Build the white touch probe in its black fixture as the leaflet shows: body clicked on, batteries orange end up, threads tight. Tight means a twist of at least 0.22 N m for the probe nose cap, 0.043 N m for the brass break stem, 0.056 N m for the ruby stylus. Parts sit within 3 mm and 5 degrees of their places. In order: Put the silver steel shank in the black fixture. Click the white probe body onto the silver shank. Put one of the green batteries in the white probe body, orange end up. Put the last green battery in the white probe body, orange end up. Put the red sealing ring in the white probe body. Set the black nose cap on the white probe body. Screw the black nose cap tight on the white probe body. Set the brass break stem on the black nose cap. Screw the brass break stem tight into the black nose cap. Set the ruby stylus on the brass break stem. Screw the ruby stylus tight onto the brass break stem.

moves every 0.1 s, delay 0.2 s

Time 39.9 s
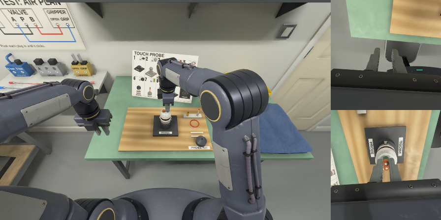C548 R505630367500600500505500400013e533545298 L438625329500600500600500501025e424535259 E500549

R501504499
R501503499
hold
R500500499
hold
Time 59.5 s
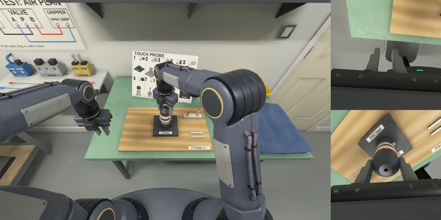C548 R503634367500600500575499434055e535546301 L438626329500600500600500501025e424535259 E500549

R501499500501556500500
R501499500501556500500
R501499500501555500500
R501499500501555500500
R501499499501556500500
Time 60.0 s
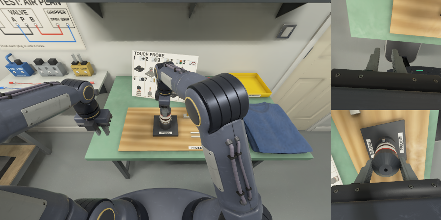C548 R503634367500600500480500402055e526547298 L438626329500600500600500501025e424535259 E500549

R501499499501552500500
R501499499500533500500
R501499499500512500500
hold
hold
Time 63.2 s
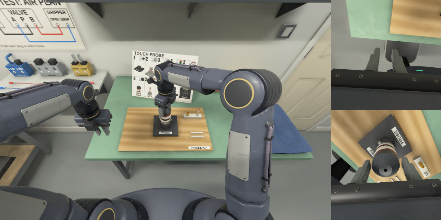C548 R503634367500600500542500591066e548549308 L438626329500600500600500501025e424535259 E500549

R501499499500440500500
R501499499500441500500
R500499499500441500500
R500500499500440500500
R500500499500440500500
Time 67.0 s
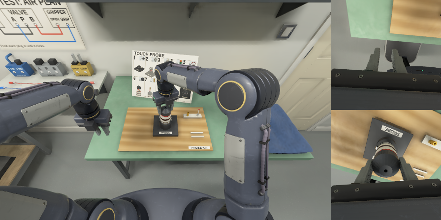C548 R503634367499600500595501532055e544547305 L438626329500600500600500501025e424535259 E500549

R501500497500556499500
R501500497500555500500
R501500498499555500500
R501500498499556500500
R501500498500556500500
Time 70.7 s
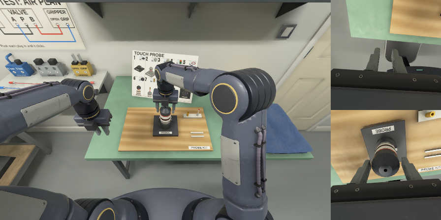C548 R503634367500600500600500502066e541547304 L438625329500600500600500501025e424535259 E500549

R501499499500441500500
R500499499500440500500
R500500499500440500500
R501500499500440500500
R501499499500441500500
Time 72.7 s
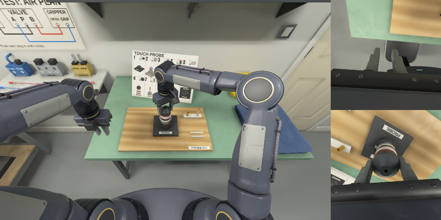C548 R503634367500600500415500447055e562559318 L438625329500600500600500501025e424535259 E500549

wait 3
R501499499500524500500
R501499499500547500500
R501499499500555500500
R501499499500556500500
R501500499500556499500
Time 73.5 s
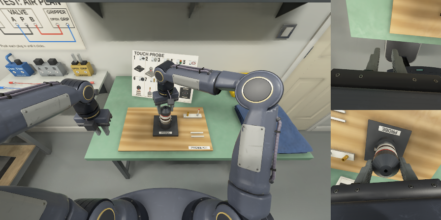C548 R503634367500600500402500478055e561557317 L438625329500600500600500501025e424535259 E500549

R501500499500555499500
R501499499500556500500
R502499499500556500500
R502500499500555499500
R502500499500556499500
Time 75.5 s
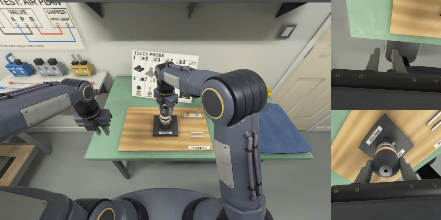C548 R503634367500600501567501426055e534546300 L438625329500600500600500501025e424535259 E500549

R500500498500556500500
R500500498500556500500
R501500499500555500500
R501500499500556500500
R501500499500553500500
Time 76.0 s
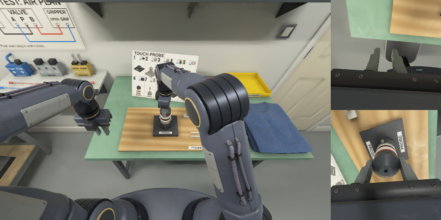C548 R503634367500600500470500405055e525547297 L438625329500600500600500501025e424535259 E500549

R501500499500532500500
R501500499500512500500
hold
hold
R501500499500500500514
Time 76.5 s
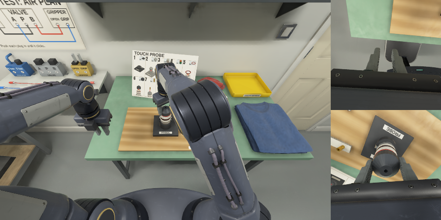C548 R503634367500600500415500447055e518548294 L438625329500600500600500501025e424535259 E500549

R501500499500500500511
hold
hold
R501499499500496500500
R501499499500475500500
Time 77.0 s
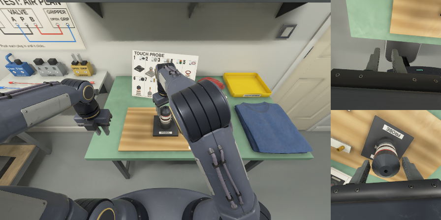C548 R503634367500600500415500447069e518548294 L438625329500600500600500501025e424535259 E500549

R501499499500452500500
R501499499500442500500
R501499499500440500500
R501499499500440500500
R501499499500441500500
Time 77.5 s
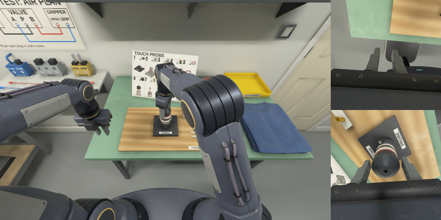C548 R503634367500600500469500405066e524547296 L438625329500600500600500501025e424535259 E500549

R500499499500440500500
R500499499500440500500
R501499499500441500500
R501500499499439500500
R501499499499441500500
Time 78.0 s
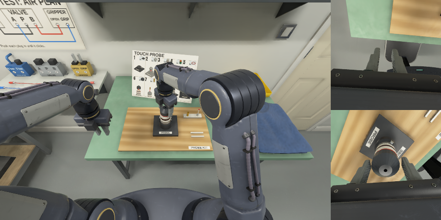C548 R503634367500600501572500431066e534546300 L438625329500600500600500501025e424535259 E500549

R501499499500440500500
R501499499500441501500
R501500499500441500500
R501500499500440500500
R500499499500441500500
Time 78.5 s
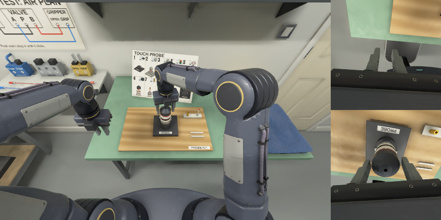C548 R503634367500600500594500535066e543547305 L438625329500600500600500501025e424535259 E500549

R500499499500439500500e510504507
R501499499500439500500
R501500498500440500500
R501500499500441500500
R500500499500440500500
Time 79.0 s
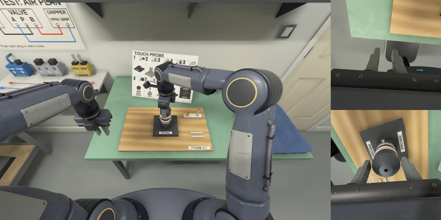C548 R503634367500600500509500600066e550549309 L438626329500600500600500501025e424535259 E500549

R500499499500439500500
R501499499500440500500
R501499499500441500500
R501500499500441500500
R500500499500441500500
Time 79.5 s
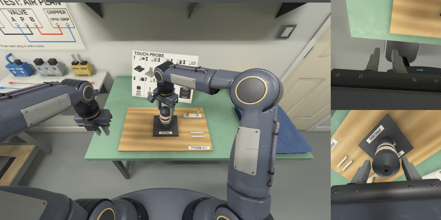C548 R503634367500600500414500551066e556553313 L438626329500600500600500501025e424535259 E500549

R501500499500441500500
R501499499500443500460
R500499499500465501460
R500499499500488500460
R500499499500498500460
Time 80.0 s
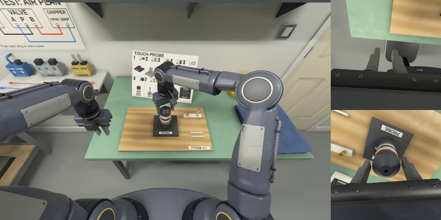C548 R503635367501600500413501451066e561558317 L438626329500600500600500501025e424535259 E500549

R501499499500500500490
R501499499500500500490
R501499499500500500490
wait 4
R501500499500522500500
R501500499500544500500
R501500499500552500500
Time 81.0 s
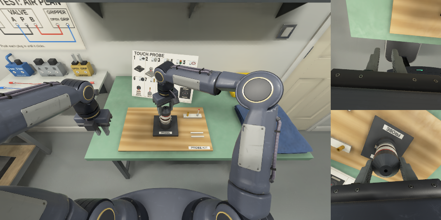C548 R503634367500600500415500447055e562558318 L438626329500600500600500501025e424535259 E500549

R501500499500551500500
R501500499500552500500
R501500499500553500500
R501500499500553500500
R501500499500552500500
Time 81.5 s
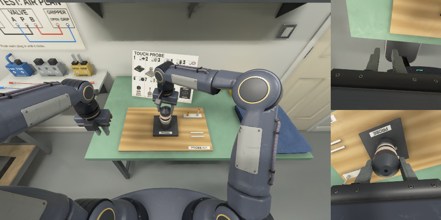C548 R503635367500600500406500534055e558554314 L438626329500600500600500501025e424535259 E500549

R501500499500552500500
R501500499500552500500
R501500499500553500500
R502500498500553500500
R502500498500553500500
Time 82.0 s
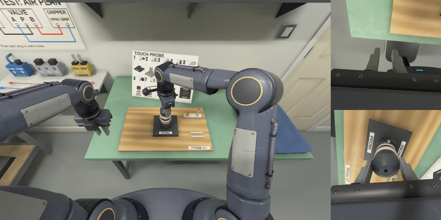C548 R503635367500600500475500597055e552551311 L438626329500600500600500501025e424535259 E500549

R501500498500553499500
R501500498499552499500
R501500498499552500500
R501500498500552500500
R501500498500552500500
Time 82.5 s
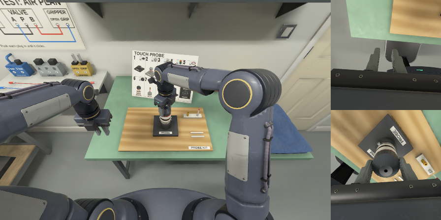C548 R503635367500600500567500574055e546548307 L438626329500600500600500501025e424535259 E500549

R501500498500553500500
R501500498499552500500
R501500498499553500500
R501500498500551500500
R501500498500552500500
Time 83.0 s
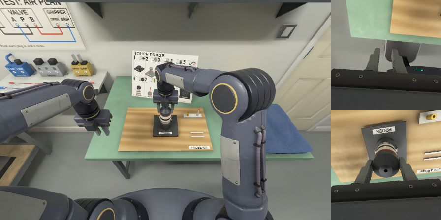C548 R503635367500600500599501485055e540546303 L438626329500600500600500501025e424535259 E500549

R501500498500552500500
R501500498500552499500
R501500498500552500500
R501500498500552500500
R501500498500552500500
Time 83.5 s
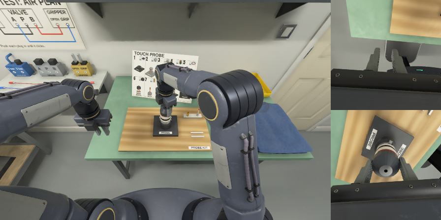C548 R503635367500600500543500410055e532546299 L438626329500600500600500501025e424535259 E500549

R501500499500552500500
R501500499500551500500
R501500499500547500500
R501500499500539500500
R501500499500530500500
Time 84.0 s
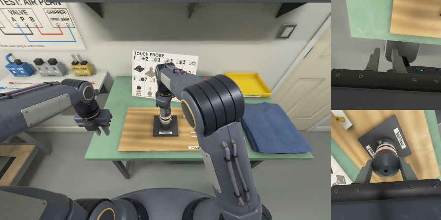C548 R503635367500600500450500414055e523547296 L438626329500600500600500501025e424535259 E500549

R501500499500521500500
R501500499500511500500
hold
hold
R501500499500504500500
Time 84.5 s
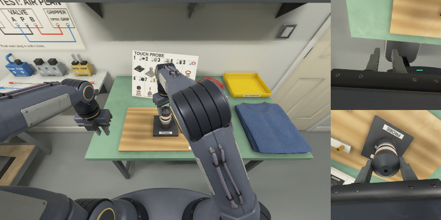C548 R503635367500600500415500448054e519548295 L438626329500600500600500501025e424535259 E500549

R501500499500507500500
R501500499500508500500
R501500499500508500500
hold
hold
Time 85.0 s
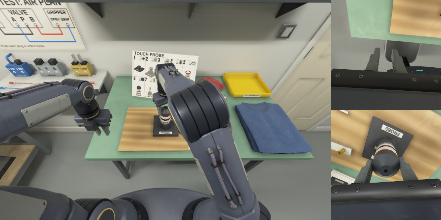C548 R503635367500600500411500454054e518549294 L438626329500600500600500501025e424535259 E500549

R501500499500501500514
R501500499500501500513
hold
hold
R501500499500501500500
hold
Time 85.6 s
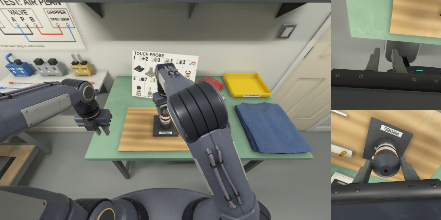C548 R503635367500600500409500458067e517549294 L438626329500600500600500501025e424535259 E500549

hold
hold
R501488499
R501476499500499500500
R504465501500495500500
R509462503500487500500
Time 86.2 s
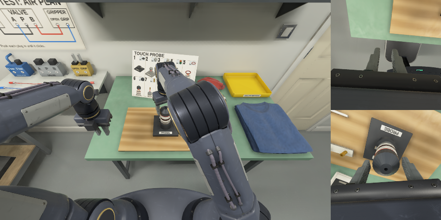C548 R503632367500600500409500459067e518549294 L438626329500600500600500501025e424535259 E500549

R518475508500471500500
R525493511500457500463
R527508513500451500500
R525515512500448500500
R524518511500448500500
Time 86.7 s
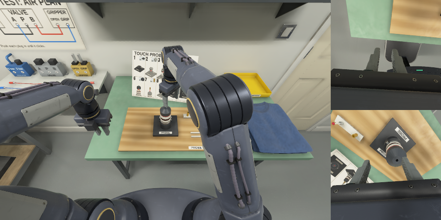C548 R511620371500600500440500420067e526545295 L438626329500600500600500501025e424535259 E500549

R523519510500449501500e518505515
R523520510500448501500
R521520510500448500500
R521521510501447500500
R521522509501448500500
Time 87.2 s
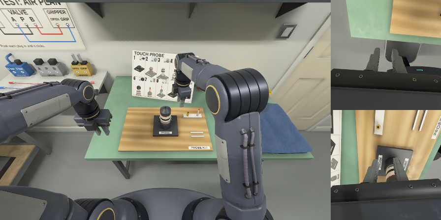C548 R524631377500600500532500405030e537547303 L438626329500600500600500501025e424535259 E500549

R521522509500448500500
R519523508500449500500
R516526507500454500500
R513527505500463500500
R509522504500478500500
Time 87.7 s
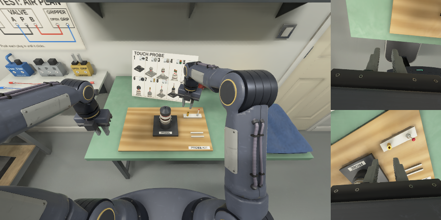C548 R534643382500600500596500471030e549552312 L438625329500600500600500501025e424535259 E500549

R505515501
R501507499
R500502499
hold
hold
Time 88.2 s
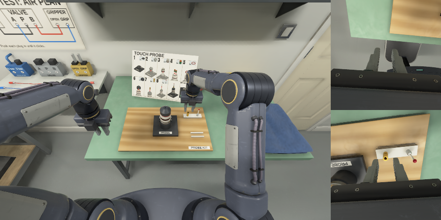C548 R537652384500600500600500498030e552557316 L438625329500600500600500501025e424535259 E500549

R500506499
R500514499
R500520499
R500520499
R500516499
R500511499
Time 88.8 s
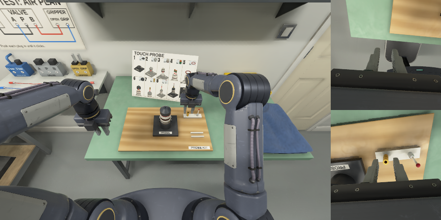C548 R537658384500600500600500498030e552559318 L438625329500600500600500501025e424535259 E500549

R500505499
hold
hold
R501499500501499500469
hold
R501499499500500500500
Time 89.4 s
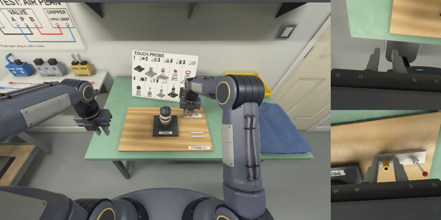C548 R537663384500600500600500498030e551561320 L438625329500600500600500501025e424535259 E500549

hold
hold
hold
hold
hold
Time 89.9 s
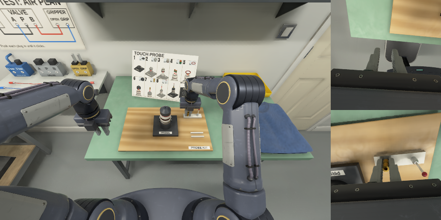C548 R537663384500600500600500498012e551561320 L438625329500600500600500501025e424535259 E500549

R500489499
R499477499500497500500
R498467498500482500500
R496464497500466500500
R495467496500455500500
R493470495500449500500
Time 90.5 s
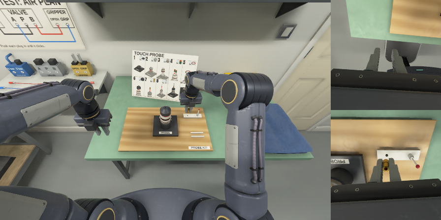C548 R536653384500600500599500516012e553558317 L438625329500600500600500501025e424535259 E500549

R492472494500448500500
R490473494500448500500
R488474493500448500500
R487475492500447500500
R485477491500447500500
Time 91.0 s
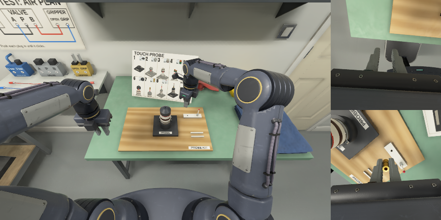C548 R531637382500600500545500589012e559553313 L438625329500600500600500501025e424535259 E500549

R484478490500448500500
R482479489500447500500
R482479489500447500500
R481480489500447500500
R480481489500447500500
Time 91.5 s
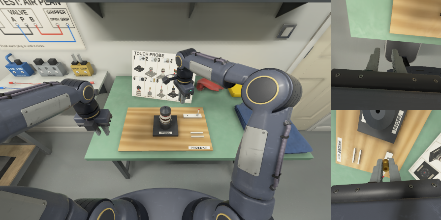C548 R523626377500600500450500587012e562552311 L438625329500600500600500501025e424535259 E500549

R479483488500447500500
R479484487500447500500
R478488487500448500500
R478493487500449500500
R480506488499456500500
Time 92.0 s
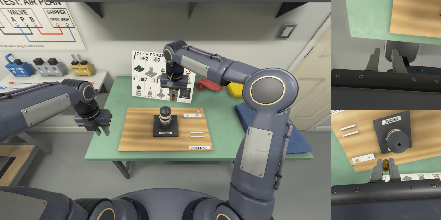C548 R511616371501600500400501506012e562552311 L438625329500600500600500501025e424535259 E500549

R484518490499466501500
R491519494500481501500
R498513497
R500506498500499500500
hold
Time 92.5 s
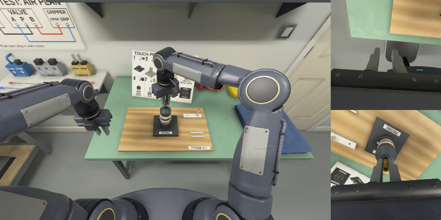C548 R503622367500600500415500448012e561554314 L438626329500600500600500501025e424535259 E500549

hold
R501499500500500500506
R501500500
R501501500
R500502500
R500503499
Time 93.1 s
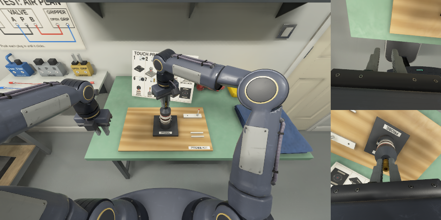C548 R503623367501600500415500447012e560555314 L438626329500600500600500501025e424535259 E500549

R501503499
R501503499
hold
hold
R500501499500523500500
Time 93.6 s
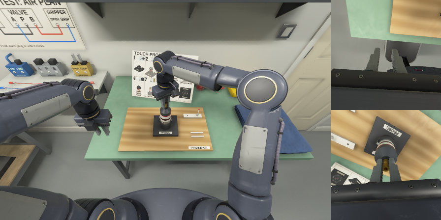C548 R503625367500600500415500447012e560555315 L438625329500600500600500501025e424535259 E500549

R500501499500547500500
R500501499500556500500
R500501499500556500500
R500501499500557500500
R500501499500557500500
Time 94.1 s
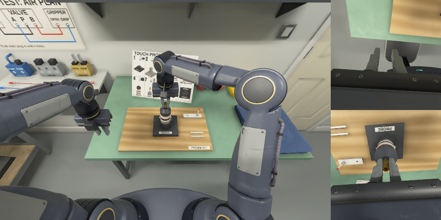C548 R503625367500600500400500508012e558553313 L438626329500600500600500501025e424535259 E500549

R500500499500556500500
R500500499500556500500
R500500499500557500500
R500500499500556500500
R500500499500556500500
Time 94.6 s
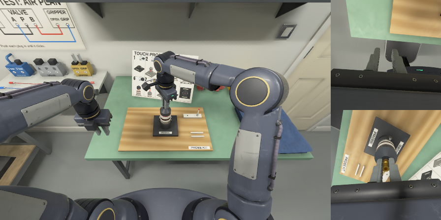C548 R503625367500600500459500591012e553549309 L438626329500600500600500501025e424535259 E500549

R500500499500556500500
R500499499500555500500
R500500499500556500500
R500500499500557500500
R500500499500556500500
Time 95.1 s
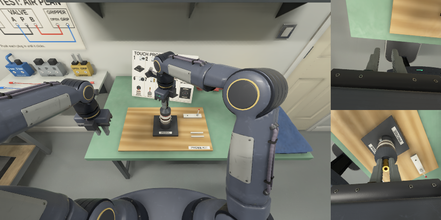C548 R503625367500600500558500581012e548547305 L438626329500600500600500501025e424535259 E500549

R500500499500556500500
R500500499500555500500
R500500499500556500500
R500500499500556500500
R501500499500555500500
